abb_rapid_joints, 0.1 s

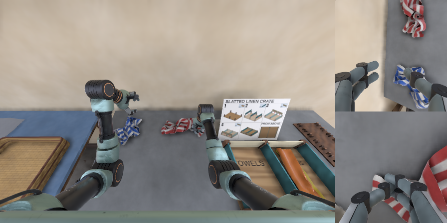R joints 26 -3 74 -1 -98 -55, 561 -206 38, 2 3 -100, 56 83 4, 0, tips 0 2 142, 12 -3 145, -12 -6 143. L joints 27 -1 118 14 -112 5, 571 178 298, 51 -24 -82, -85 0 -53, 44, tips 0 31 146, 12 -30 147, -12 -30 147. Torso joints 752. Base. Head 0 48. Camera 131 0 732, 67 0 -74, 0 -100 0
T_ROB_R: MoveAbsJ [26.3,-3.3,73.5,-1.5,-98.4,-54.6], vmax, fine, tool0;
T_ROB_R: g_MoveTo 0.0;
T_ROB_R: Set_thumb [0.0,2.4,142.3];
T_ROB_R: Set_index [11.5,-3.1,144.9];
T_ROB_R: Set_middle [-11.5,-6.2,142.5];
T_ROB_L: MoveAbsJ [27.2,-0.9,117.7,14.1,-112.3,5.5], vmax, fine, tool0;
T_ROB_L: g_MoveTo 44.5;
T_ROB_L: Set_thumb [0.0,31.2,145.6];
T_ROB_L: Set_index [11.5,-30.3,146.7];
T_ROB_L: Set_middle [-11.5,-30.4,147.0];
Set_torso [752.2];
Set_base [0.0,0.0,0.0];
Set_head [0.0,48.0];

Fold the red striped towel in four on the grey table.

T_ROB_R: MoveAbsJ [26.4,-3.3,73.7,-1.5,-98.8,-54.6], vmax, fine, tool0;
T_ROB_R: g_MoveTo 0.3;
T_ROB_R: Set_thumb [0.0,-5.6,145.2];
T_ROB_R: Set_index [11.5,4.0,147.0];
T_ROB_R: Set_middle [-11.5,3.8,146.5];
T_ROB_L: Set_thumb [0.0,31.3,145.6];
T_ROB_L: Set_index [11.5,-30.4,146.7];
T_ROB_L: Set_middle [-11.5,-30.5,146.9];
